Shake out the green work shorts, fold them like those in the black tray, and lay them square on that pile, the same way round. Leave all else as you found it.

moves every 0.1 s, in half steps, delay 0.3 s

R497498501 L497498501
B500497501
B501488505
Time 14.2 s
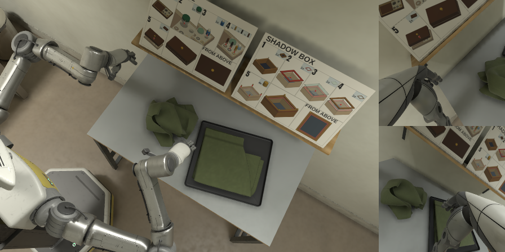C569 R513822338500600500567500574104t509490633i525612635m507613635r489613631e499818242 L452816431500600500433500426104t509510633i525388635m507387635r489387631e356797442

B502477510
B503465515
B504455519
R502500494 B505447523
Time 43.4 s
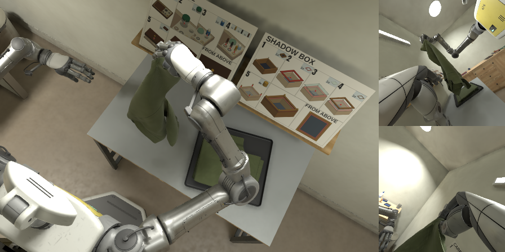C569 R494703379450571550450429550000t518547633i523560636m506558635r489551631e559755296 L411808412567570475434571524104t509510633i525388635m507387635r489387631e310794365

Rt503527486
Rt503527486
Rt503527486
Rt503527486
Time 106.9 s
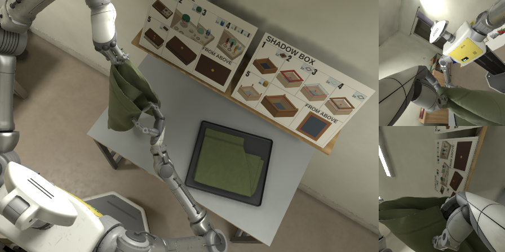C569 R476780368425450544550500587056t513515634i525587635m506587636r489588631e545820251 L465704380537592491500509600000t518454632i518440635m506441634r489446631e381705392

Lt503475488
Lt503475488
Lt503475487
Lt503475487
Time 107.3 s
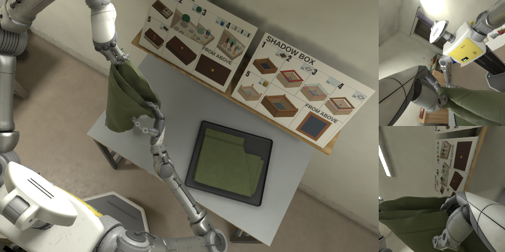C569 R476780368425450543550500587056t513515634i525587635m506587636r489588631e545820251 L465704380537592491500509600000t518454632i518440635m506441634r489446631e381705392

Lt503475487
Lt503475488
Lt503475488
Lt503475488
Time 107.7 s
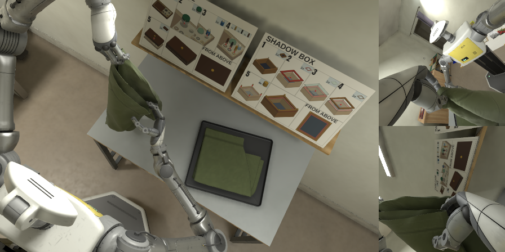C569 R476780368425450543550500587056t513515634i525587635m506587636r489588631e545820251 L465704380537592491500509600000t518454632i518440635m506441634r489446631e381705392

Lt503475487
Lt503475487
Lt503475487
Lt503475488
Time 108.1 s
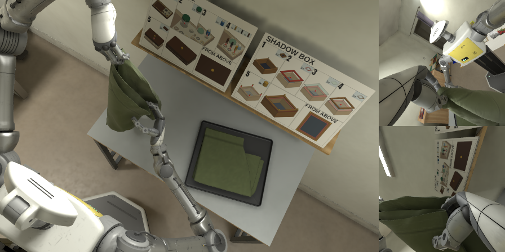C569 R476780368425450543550500587056t513515634i525587635m506587636r489588631e545820251 L465704380537592491500509600000t518454632i518440635m506441634r489446631e381705392

Lt503475488
Lt503475488
Lt503475487
Lt503475487
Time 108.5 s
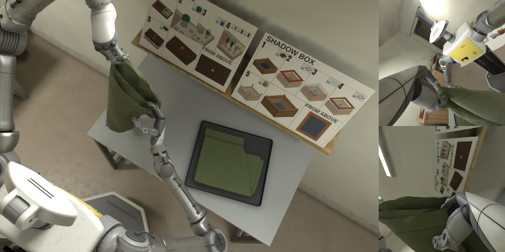C569 R476780368425450543550500587056t513515634i525587635m506587636r489588631e545820251 L465704380537592491500509600000t518454632i518440635m506441634r489446631e381705392

Lt503475487
Lt503475488
Lt503475488
Lt503475488
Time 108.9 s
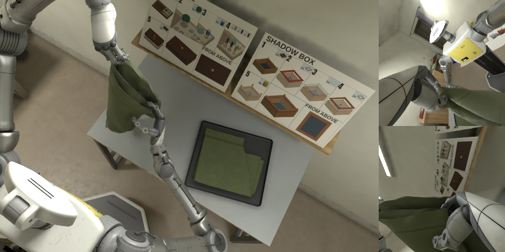C569 R476780368425450543550500587056t513515634i525587635m506587636r489588631e545820251 L465704380537592491500509600000t518454632i518440635m506441634r489446631e381705392

Lt503475487
Lt503475487
Lt503475487
Lt503475488
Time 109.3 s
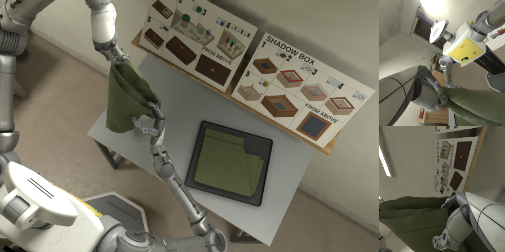C569 R476780368425450543550500587056t513515634i525587635m506587636r489588631e545820251 L465704380537592491500509600000t518454632i518440635m506441634r489446631e381705392

Lt503475488
Lt503475488
Lt503475487
Lt503475487
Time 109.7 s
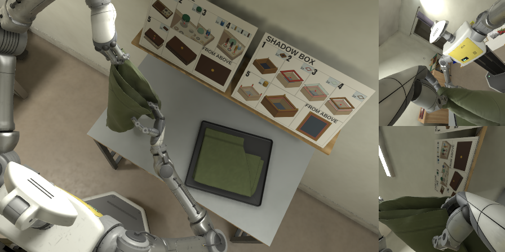C569 R476780368425450543550500587056t513515634i525587635m506587636r489588631e545820251 L465704380537592491500509600000t518454632i518440635m506441634r489446631e381705392

Lt503475487
Lt503475488
Lt503475488
Rt500502500i500498500m500497500r500497500 Lt503475488
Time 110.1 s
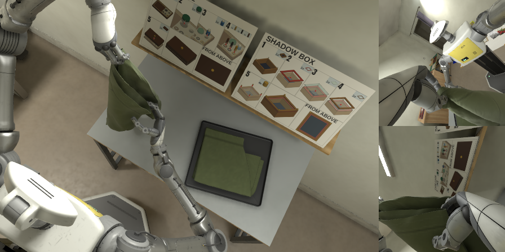C569 R476780368425450543550500587056t513515634i525587635m506587636r489588631e545820251 L465704380537592491500509600000t518454632i518440635m506441634r489446631e381705392

R502498496t500505500i500497500m500498500r500494500 Lt503475487
R507496495t500501500i500499500m500499500r500499500e497504495 Lt503475487
R508496494t500502500i500497500m500497500r500498500 Lt503475487
R508496494t501504500i500495500m500495500r500496500 Lt503475488
R508496494m500495500 Lt503475488
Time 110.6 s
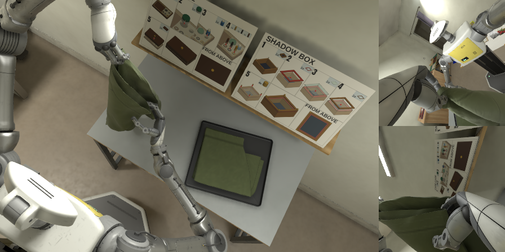C569 R477780368425450543550500587051t513518634i525585635m506585636r489584631e545820250 L465704380537592491500509600000t518454632i518440635m506441634r489446631e381705392

R508498494t501504500i500495500m500495500r500495500 Lt503475488
R507498495t501504500i500495500m500495500r500496500 Lt503475487
R505496497 Lt503475487
Rt500505499m500498499r500495500 Lt503475487
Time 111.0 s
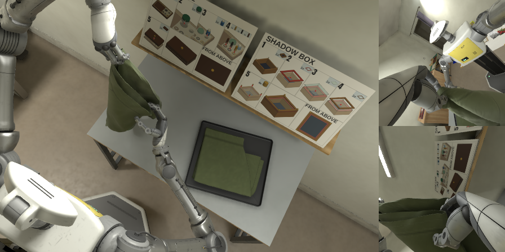C569 R479780367425450544550500587044t514521634i525581635m506581636r489581631e545820249 L465704380537592491500509600000t518454632i518440635m506441634r489446631e381705392

Rt500499500m500499500r500499500 Lt503475488
Rt499500500i500499500r500499500 Lt503475488
Rt500503500i500497500m500498500r500497500 Lt503475488
Rt501510498i499494499m500497499r500495500 Lt503475487
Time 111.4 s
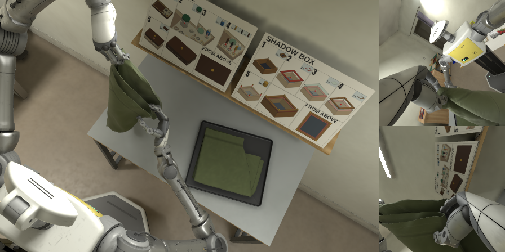C569 R480779366425450543550500587034t514526634i525576635m506576635r489575631e545819248 L465704380537592491500509600000t518454632i518440635m506441634r489446631e381705392

Rt502519495i499489497m500494498r500495500 Lt503475487
Rt502527491i498484495m500491497r500496500 Lt503475487
Rt502524491i499486495m500491497r500497500 Lt503475488
Rt500516494i499490497m500493498r500496500 Lt503475488
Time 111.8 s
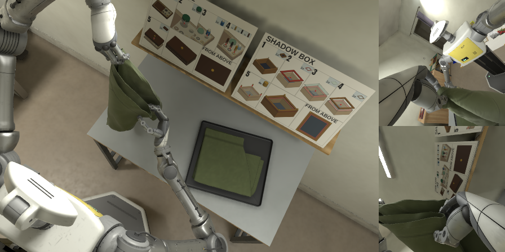C569 R480779366425450543550500587029t515528634i525573635m506574635r489573631e545819248 L465704380537592491500509600000t518454632i518440635m506441634r489446631e381705392

Rt500512496i499491498m500495500r500496500 Lt503475488
Rt500513495i499490497m500496500r500496500 Lt503475487
Rt500514494i499488496m500495499r500496500 Lt503475487
Rt501516493i499486495m500494499r500496500 Lt503475487
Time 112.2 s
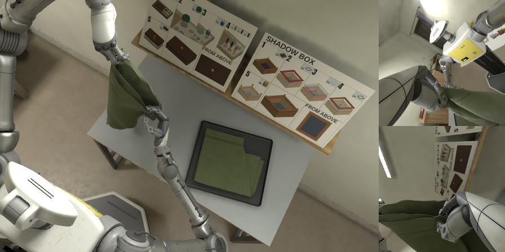C569 R480779367425450543550500587000t519547628i524563632m506564632r489567631e545819248 L465704380537592491500509600000t518454632i518440635m507441634r489446631e381705392

Rt501516493 Lt503475488
Rt501516493i498485495m500495499r500497500 Lt503475488
Rt501517492i497485495m500494498r500497500 Lt503475488
Rt501518492i497484495 Lt503475487
